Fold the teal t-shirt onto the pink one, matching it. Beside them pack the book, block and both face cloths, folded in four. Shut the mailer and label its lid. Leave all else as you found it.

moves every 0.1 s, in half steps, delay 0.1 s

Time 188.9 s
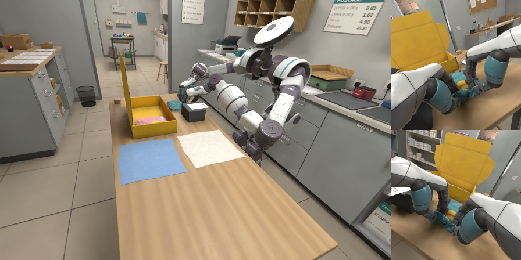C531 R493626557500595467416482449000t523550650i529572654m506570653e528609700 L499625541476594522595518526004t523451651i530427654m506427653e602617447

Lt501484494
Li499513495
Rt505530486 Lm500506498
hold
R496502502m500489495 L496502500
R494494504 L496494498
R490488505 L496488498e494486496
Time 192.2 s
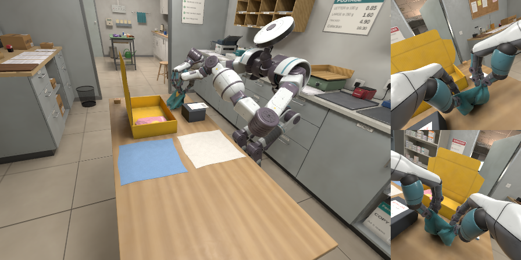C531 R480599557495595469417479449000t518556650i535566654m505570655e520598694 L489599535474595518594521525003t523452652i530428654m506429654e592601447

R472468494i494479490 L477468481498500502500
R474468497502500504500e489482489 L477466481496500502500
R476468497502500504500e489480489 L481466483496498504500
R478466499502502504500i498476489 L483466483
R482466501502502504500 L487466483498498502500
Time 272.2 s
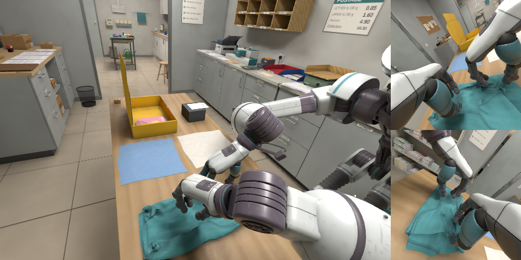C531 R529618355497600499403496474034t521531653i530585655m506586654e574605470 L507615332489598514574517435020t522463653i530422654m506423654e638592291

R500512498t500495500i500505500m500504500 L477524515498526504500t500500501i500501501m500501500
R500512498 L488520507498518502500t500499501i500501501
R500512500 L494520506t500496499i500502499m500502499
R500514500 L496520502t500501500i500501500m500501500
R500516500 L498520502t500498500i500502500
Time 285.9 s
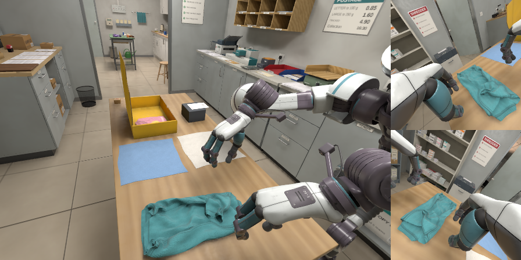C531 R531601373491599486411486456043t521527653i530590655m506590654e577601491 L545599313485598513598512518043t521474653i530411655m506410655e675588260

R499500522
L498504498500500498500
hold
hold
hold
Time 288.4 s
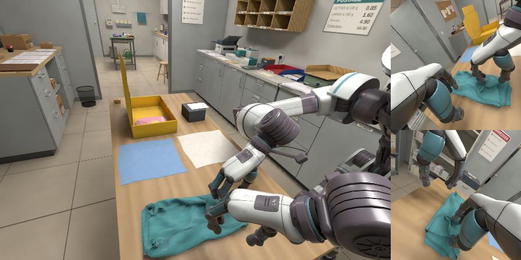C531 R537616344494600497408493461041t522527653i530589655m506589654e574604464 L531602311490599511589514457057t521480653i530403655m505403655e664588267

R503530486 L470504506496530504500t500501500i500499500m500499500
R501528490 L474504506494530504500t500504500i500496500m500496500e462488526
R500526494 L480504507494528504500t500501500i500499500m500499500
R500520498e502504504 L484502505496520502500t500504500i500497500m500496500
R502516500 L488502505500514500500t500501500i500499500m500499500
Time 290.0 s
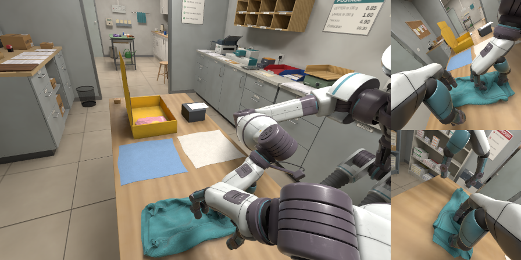C531 R539626342493600497408492460041t521528653i530589655m506589654e576610464 L521604315491599510566513426074t521489654i529395655m505394655e647586280

R515502513t500499500i500500499 L487510523496506498500
R517502513 L487510523498508498500
R517502513502498500500 L487510523498508498500
R517502513 L487510523496506498500
R517502515500498498500 L487510523496506498500
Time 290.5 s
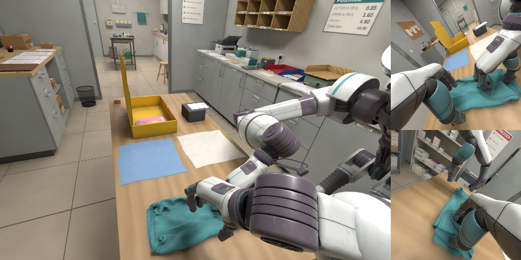C531 R543626345493600497409492460041t521528653i530589654m506589654e577611468 L518607321494599508562510422074t521489654i529395655m505394655e641585286

R519502517t500498500 L487512525498506498500
R521502517500498500500i500499501e501500518 L487512525498506500500
R523502515e501498518 L487512525498506500500
R523502515 L487512525498504498500
R525502517500498498500t501499500 L487514525496504498500
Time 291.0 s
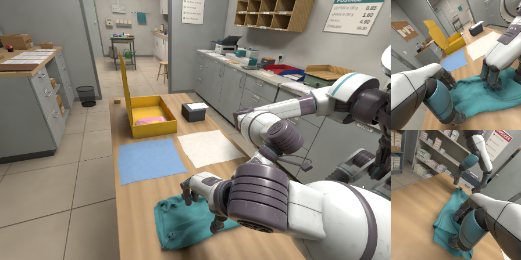C531 R549626350493600496409492459042t521527653i530589655m506589654e577611472 L514610328496600506557507418074t521489654i529395655m505394655e636584292

R527504518 L488516527496506498500
R527502520502498500500m500499501 L488514527498506498500
R527502520502498500500 L486514527498506500500e485494521
R529504520500498498500t500499501 L486516527498506500500e483492521
R523504515500498498500 L491512524
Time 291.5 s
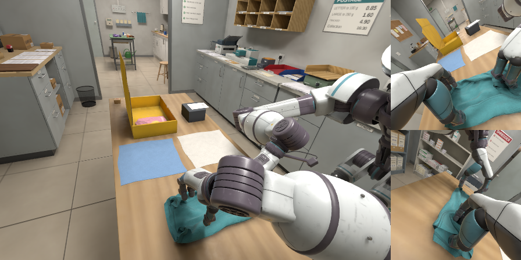C531 R556626355493600497410492457042t522526653i530589655m506589655e578613477 L511614335498600504553504415074t521489654i529395655m505394655e631583298

R512504507t500500501
Rm500500499 L498500500498500500500
R500504498i500499499
Rt500498500
hold
hold
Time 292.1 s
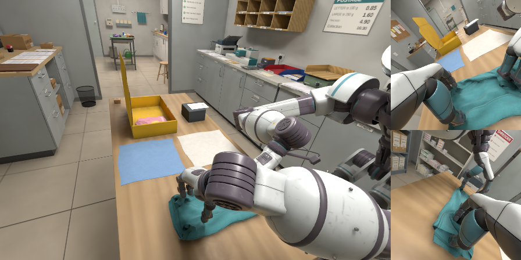C531 R558626357494600497410493456040t521528654i530588654m506589654e579613479 L510615337498600503552503414074t521489654i529395655m505394655e630583301

Rt500497500 L498502498
Ri500500501
Ri500501501
L500500500
hold
Rt501498500 L500502500t500503500i500498500m500498500
L500516508500502500500
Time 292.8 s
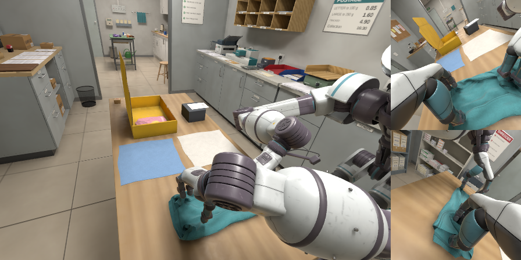C531 R558626357494600497410493456042t521527653i530589655m506589654e579613479 L510615337498600503552503414074t521489654i529395655m505394655e630583301

L497530516500504498500
Rm501500500 L497534516498504498500t500503500i500497500m501497500
Ri500500499 L497530512498504500500
L500524504
Rt500500501 L500520500
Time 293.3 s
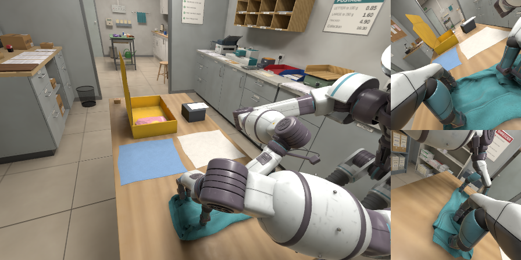C531 R558626357494600497410493456042t522526653i530589654m507589654e579613479 L510622340499600502549502413082t521493654i529391655m506391655e629586303

Rt500501500i500501500m499500500 L500516500
Rt500506499i500498500m499498500 L500514500
Rt501510498i500494499m500497499 L500510500t501496500i500502500m500502500
Rm500497499 Lt501492500i500505500m500503499
Rt500504500i500497500 Lt501490500i500506500m500504499
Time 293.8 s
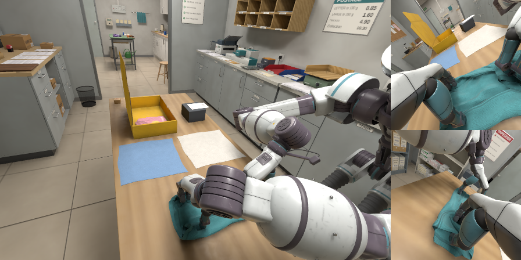C531 R558626357494600497410493456033t522533652i530586654m506587654e579613479 L510626340499600502549502413080t521492654i529392655m506391655e629588303

Rt499499501 Lt500494500i500505500m500504500
Rm500499501 Li500503500m500504501
Rm500498501 Lm500504500
R502502502t500498500 Li500501500
R508502504 L498500500
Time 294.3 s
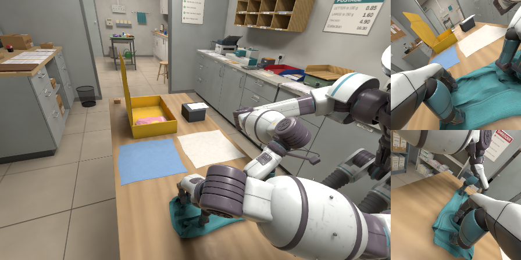C531 R558626357493600497410493456031t522534653i530584654m506586654e579613479 L510626340499600502549502413067t522485654i529398655m506397655e629588303

R512502507i500500501 Lt500500499m500501500
R512502507 L498500500m499502500
R514502507 Li500501500
R514502507 Li500502500
R514504507 L498502498m500501500
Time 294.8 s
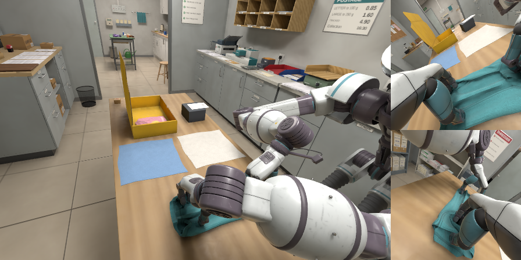C531 R562626358493600496410492456033t522532653i530586655m506586654e579614480 L510626340499600502549502413065t522485653i529399655m505400654e629588303

R514504507e500496506
R514502507 Lt499499500m500501500
R514502507t500499501
R512504505
Lm500501500
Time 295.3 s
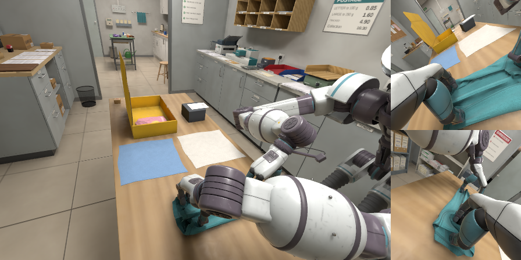C531 R565626360493600496410492456033t522532653i530586655m506586655e579614481 L509626340499600502549502413064t522484653i529400655m505401654e629588304

Rm500498500
Rt500499500
L498500500
Ri500498500 Lt500500501m500499501
L502500500t500504501i500496500m500495501
Lt500502500i500498500m500497500
L502502500t500505500i500495500m500494500
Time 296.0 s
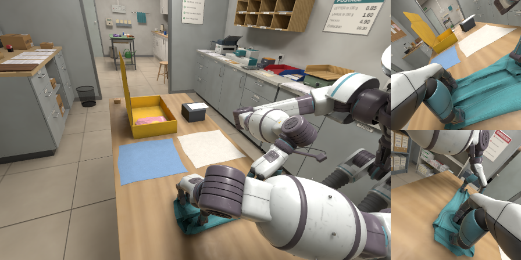C531 R565626360493600496410492456032t522533653i530585655m506585655e579614481 L510625340499600502549502413065t522485654i529399655m505400655e629588303

Lt500509500i500493500m500492500
Lt500512500i500491500m500491500
Lt499511499
Lt499508499
L498498500
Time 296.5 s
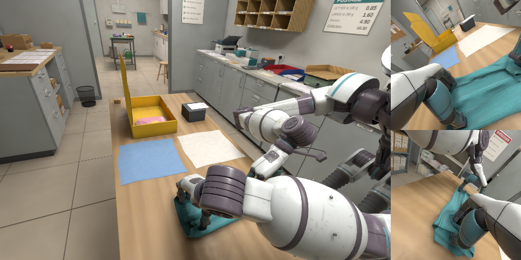C531 R565626360493600496410492456032t522532653i530585655m506585655e579614481 L510626340499600502549502413088t522497653i530389655m505389655e629588303

Rt500501500 L498494500
L498488500t500499500i500499500
L498484498t500492501i500502500m500502500
Rm500498500 L498476496500494498500t501484501i500507500m500505499
L500468492504482498500t501477500i500513500m500508499
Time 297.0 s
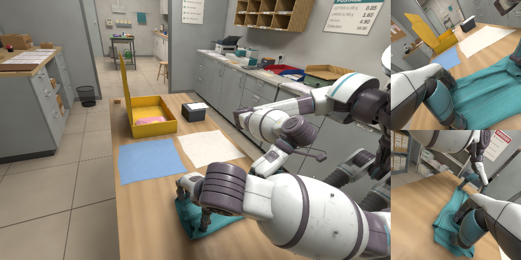C531 R565626360493600496410492456031t522533653i530585655m506584655e579614481 L509623340499600502549502413090t521499653i530388655m505389655e629587303

L503458486506472498500t500502500i500499500m500501500e522490463
Ri500498500 L505450480506468500500t499506500i500498500m500501501e527486455
L505454482506474500500t500502499i500501499
L502476492t500499499i500501499
Ri500499499m500499500 L500498498
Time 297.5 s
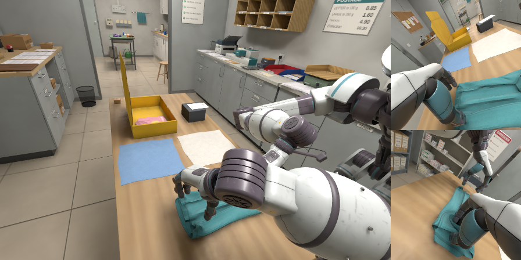C531 R566626360493600496410492456030t522533653i530584655m506583655e579614481 L510612337499600506567505426075t521490654i530395655m505394655e633584296

L498502502500500500500
hold
L500500500
B496500500
B485500499
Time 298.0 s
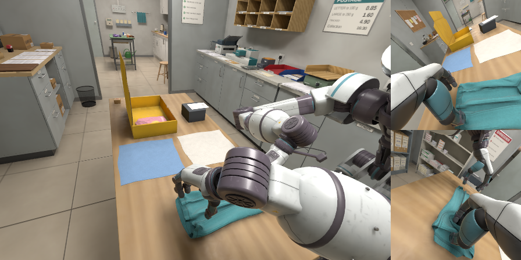C531 R566626360493600496410493456029t522533653i530583654m506583655e579614481 L510611337499600506568505427074t521489653i530394654m505394655e634584295

B470500498
R508502504 B456501498
B450501498
B453500498
B464500498
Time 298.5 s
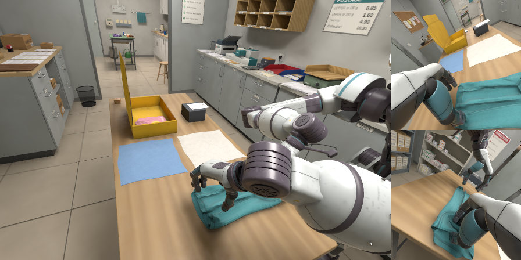C531 R578626366494600497410493457028t522534653i530584654m506583655e596614489 L523612343499600507568505427074t521489653i530394654m505394655e649584302

B480500499
hold
L494508496 B501500500
L498502500 B505500500
B510500501
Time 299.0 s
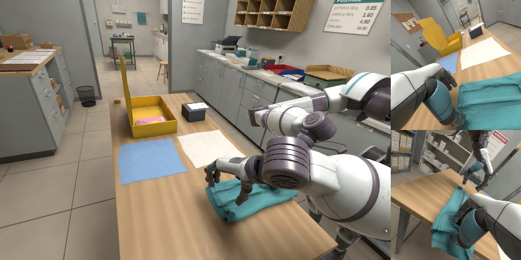C531 R589627372493600496410492457026t521534653i530581654m506580654e605614493 L534612349499600506568505427074t521489653i530394654m505394655e657584306

hold
hold
hold
hold
hold
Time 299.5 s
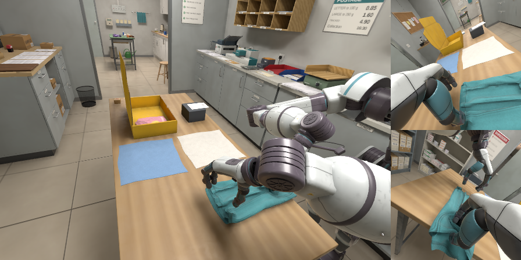C531 R587626371494600497410493457028t521533653i530582654m506581654e602614492 L532611347499600506568505427074t521489653i530394654m505394655e655584305

hold
hold
hold
hold
R500500500
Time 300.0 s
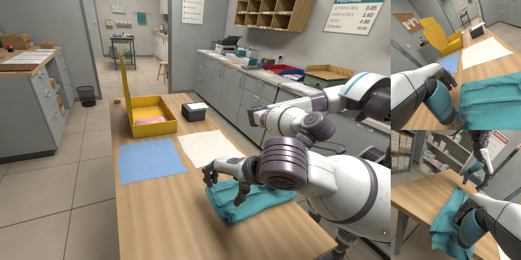C531 R588626371493600497410492457028t521533653i530582654m506581654e602614492 L532611348499600506568505427074t521489653i530394654m505394655e655584305

R500500500500500500500
hold
hold
hold
R500500500 L500500500500498500500t500499501i500502501m500501500
R506500502 L502498496500490500500t500499500
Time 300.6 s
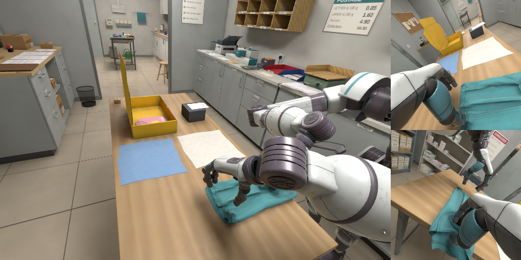C531 R588626371493600496410492457028t521533653i530582654m506582654e602614492 L532611348499600506568505427074t521489653i530394654m505394655e655584305

R512500505m500501500 L502498492498482498500t500493500i500505500m500502499
R512500505m500501500 L505498488498476498500t500499500i500501500m500502500
R508500504t500498500i500502500m500503500 L505496488498474498500t500498500i500503500m500505500
Rt500495500i500506501m500506500 L507498486500472498500t500497500i500504500m500505500
R500498500t500498500i500503501m500503500 L507496484502468500500t500496500i500505500m500505500
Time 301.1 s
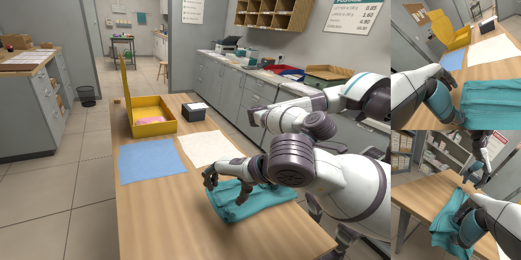C531 R590626372493600496410492457030t521533653i530583654m506584654e603614493 L533611346500600505579503439068t522486653i530398655m505398655e658584301

R498494498t500496500i500505500m500505500 L507498482502466500500t500496500i500504500m500504500
R496490498t500494500i500508500m500507500 L507498484502468500500t500496500i500503500m500502500e522494473
R496484500t500493500 L505500488502472498500t499500500i500501500m500501500
R496478500i500503500m500503500 L505500488502474498500t500498500i500502500m500503500
R494472500 L504500492500476498500t500496500i500504500m500502500
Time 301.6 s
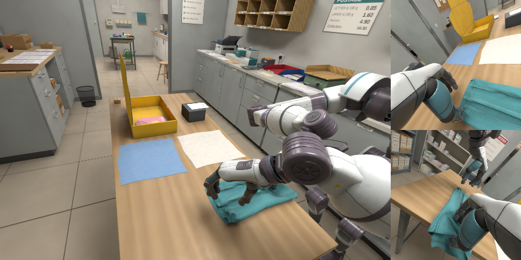C531 R589624372493600496410492457048t521525653i530593655m506593654e602613492 L535610342499600507594503465057t521480653i529404655m506403655e664583294

R494468502 L502500492500478498500t501489499i500508499m500504499
R492466502i500499500 L502500494500478498500t500499500i500501500m500502500
R488470501t500501500m500499500 L502500494500478498500t500499500i500502500m500502500
R474474503498498498500i500499500e494480508 L502500496500480500500t499503500i500498500
R456478503498494496500i500499500m500499500 L502502496502482500500t500501500
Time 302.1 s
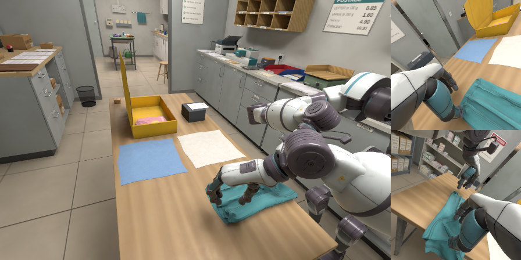C531 R588616372493600496410492457050t521523653i530593655m506593654e600610490 L536610340499600507599502484047t522475653i529409654m506407654e666583292

R432480504498492496500m500499500 L502504498502484498500i500499500
R412482503496492496500t500501500i500499500m500499500 L500504498500484498500t500499500i500501500m500501500
R398484502496494496500t500504500i500497500 L502506498500484498500t500496500i500502500
R394486500496494496500t500501500i500499500m500499500e494480504 L502506498500484500500t500499500i500501500
R400490494496494496500t500503500i500498500m500499500e494480498 L502506498500484500500t500497500i500502500m500501500
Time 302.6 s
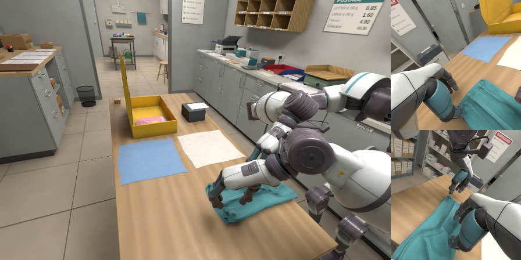C531 R568610372498600495413496452046t521525653i530591655m506592654e599605493 L536611339499600508600500503046t522475653i529409654m506408654e666583292

R410494493496494498500t500499500i500500499m500499500 L502508500502486498500t500493499i500504499m500503499
R422500490496494498500i500500499 L502510502502490498500t499500500i501500500m500500501
R431506486498496498500t500499500i500501500m500499500 L502512500500494498500t500502500m500500501
R437512484498496498500i500500501 L502512500500496498500i500498501
R441518485498496498500t500501500i500500501 L502514500502496500500
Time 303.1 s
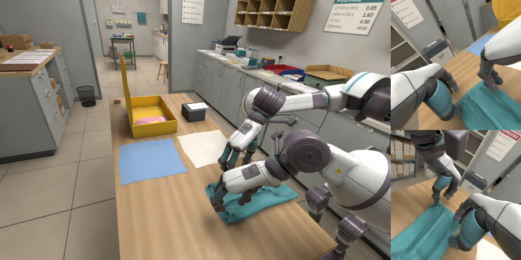C531 R545609370503600493415499447044t521525653i530590654m506590654e597601489 L537613339499600509599499514042t521472653i530411654m506409655e666584292

R445524485500496498500t500503500 L502514502502496500500i500501500
R447528485500496498500t500501500i500499500 L502514502500496498500i500501500
R451532483498496498500e497498478 L502516502500496498500e500500498
R457534484498496498500 L502518502502496500500
R475522491 L500510500500496500500
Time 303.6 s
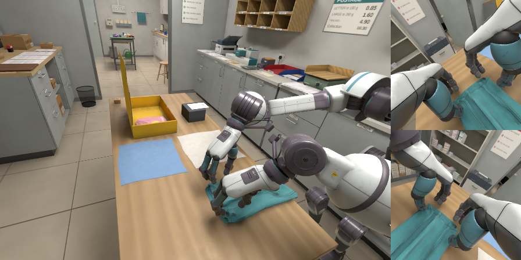C531 R530616366507599493418502443042t521527653i530590655m506590654e596601481 L537617339500599510598498518043t522473653i530411655m506410655e667585292

R492510496 L500502500500498500500
hold
hold
R500500500
hold
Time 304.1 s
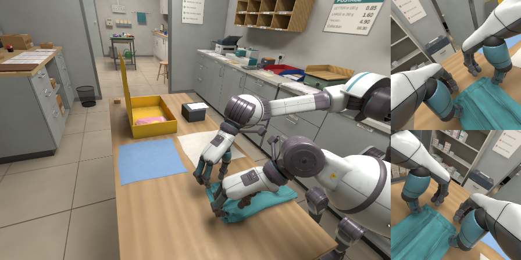C531 R527619365507599492418502442043t521527653i530590655m506590654e596601479 L538618340500599511598498519043t522473653i530411655m506410655e667586292

R500500498
R500500498
hold
hold
R496512498 L496512496
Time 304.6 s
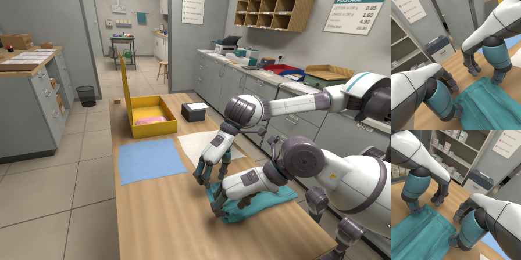C531 R527619364507599492418502442043t521527653i530590655m506590654e596601479 L538619339500599511598498519043t522473653i530411655m506410655e667586291

R492522496 L492522494
R492526496 L490524493
R494522496 L494520496
R498516496 L498516498
R502512492 L500514500
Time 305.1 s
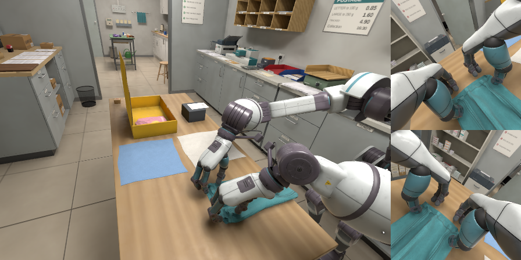C531 R525624363508599492418502442043t521527653i530590655m506590654e597603478 L536623338500599511598498519043t522473653i530411655m506410655e667588292

R505510490 L500512500
R505510488 L500510500
R502506492
hold
L500500500
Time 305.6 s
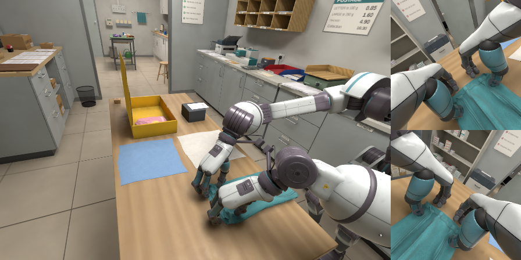C531 R526626361507599492418502442043t521527653i530590655m506590654e597605477 L536626338500599511598498519043t522473653i530411655m506410655e667589292

hold
Rt500501500i500497500m500499500 Lt500499501i500502500m500503500
R502500500t500502500 L502500500t500499500m500502499
R504500502t501511498i500493498m500497499 L504500500t500492499i500506499m500503499
R506500502t500502500i500497500m500498500 L506500500t500498500i500503500m500503500
R506500502t500503500i500497500m500496500 L506500502t500497500i500504500m500504500
R504502502m500496501 L504500502t500498500m500504500
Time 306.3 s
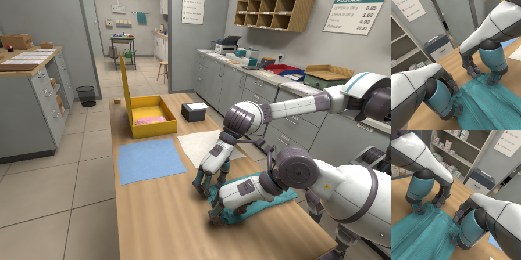C531 R527626361507599492418502442032t522533652i530584654m506587654e597605477 L537626338500599511598498519034t522469653i530415654m506413654e668590292

R504502504t500503500i500497500m500496500 L504500502t500493499i500505499m500502499
Rt500503500i500497500m500495500 L504502502t501484497i500510498m500504499
R504500502t500506499i500496499m500497499 L506502500t502478494i500514496m500507498
R506500502t501520494i500487496m500493498 L506500500i500512497
Rt503533488i500479493m500489496 L504500500t501489497i500508498m500506499
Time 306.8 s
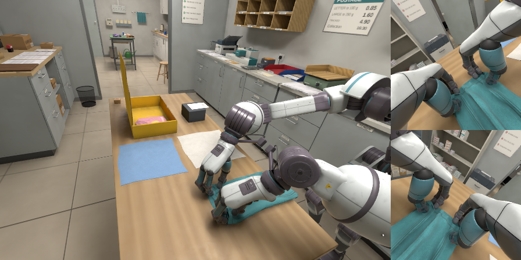C531 R528626362507599492418502442024t522536653i530580654m506581654e597605478 L538626339500599511598498519010t523454650i530427652m506420653e668590291

R504500502t503529488i500481493m500489496 L504500502m500505499
R504502502t503520492i499486495m500492498 L504502502t500492498i499507498m500504500
R504502502t503517493i499484494m500494499 L506502500t500491498i499508498m500504500
R504500502t503517493i499483494m501494499 L506500500t501491497i500510497
R506500502t504519492i500481493m501492498 L506500500t501490496i500511496m500504499
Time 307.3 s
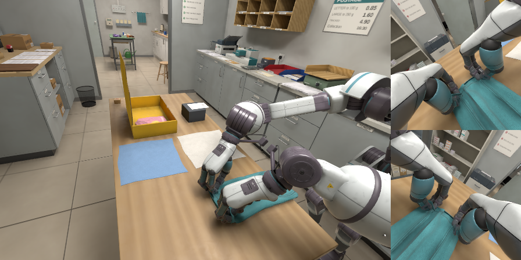C531 R529626363507599492418501442000t522557647i530570652m506571651e598606479 L539626339500599511598498519000t523448649i529429653m506428652e669590290

R506502502i499482493m501492497 L504502502t501489496i500512496
R504502502t504520491i499481492m500491497 L504502502
R504502502i498480491 L504500500m500502500
Rt504521490m500490496 L504500500t501488496i499512496m501502500
Ri499479491m501490496 Le500492498
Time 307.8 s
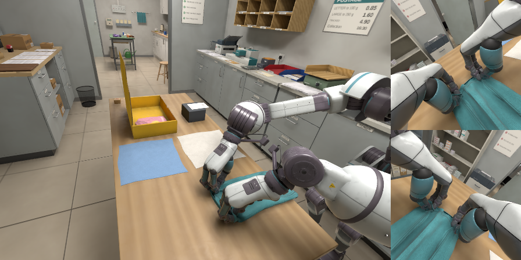C531 R530626363507599492418501442000t521558648i531567653m506569653e598606481 L540626339500599511598498519000t523448650i530430653m506431651e670591290

Rt506522490 Lt501487495i499513495m500502499
Lm500502499
R500502500t506524489i503478490m501490495 Li500514495
Lm500502500
Rm501489495
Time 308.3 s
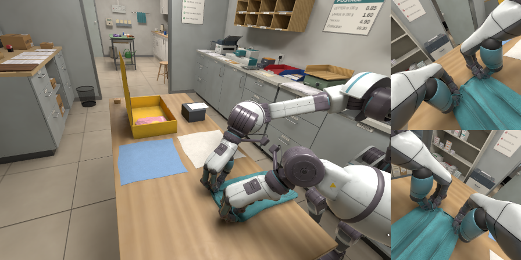C531 R531626364507599492418501442000t520558649i531567653m505569653e598606481 L541626340500599511598498519000t522448650i529430654m506433651e670590289

Ri493488494 Lt501486495
R500500500t505520490m502488495
R502492500 L500492500m500502499
R504482500i496485493 L502482502t502485494i499514495
R504476500t506520489m501486494 L504478502
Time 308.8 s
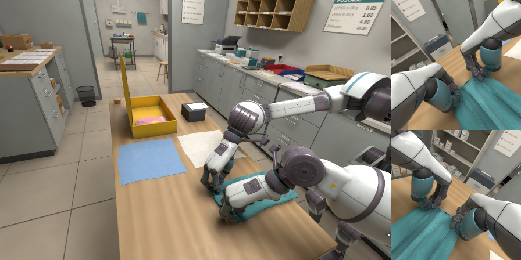C531 R531626364507599492418502442000t520562648i532560652m506570654e598606481 L541626340500599511598498519000t522447651i530431654m506434652e670589289

R504476500i497483491 L506478502
R504478500t508521489 L504476502t502485494i500515494
R504478500 L504476502m500502499
R504478500i497486493m502484492 L504478502
R504478498 L504482502
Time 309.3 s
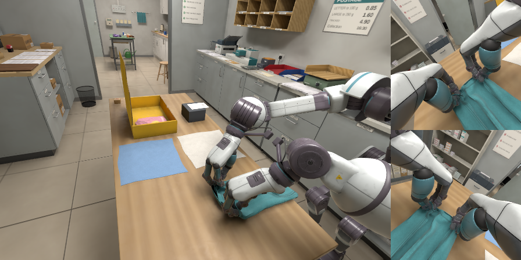C531 R532620364507599492418501442000t518562648i532558651m505571655e597604480 L542619340500599511598498519000t522448651i530431654m506434652e670587289

R504486498 L502488502
Lm500501500
Ri499485492
R498500500
Re498492504 Lt501484494
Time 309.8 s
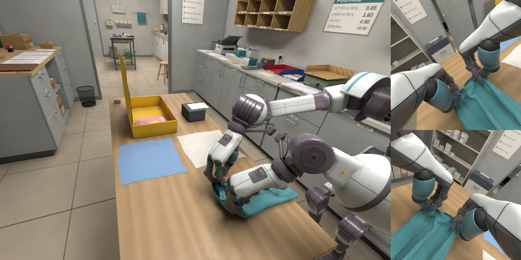C531 R533617364507599492418502442000t517562648i530559651m506572655e597602480 L542617341500599511598498519000t523448651i530431654m506436651e670586289

hold
hold
Lm500501500
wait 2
Li499516494
hold
Lm500502499
hold
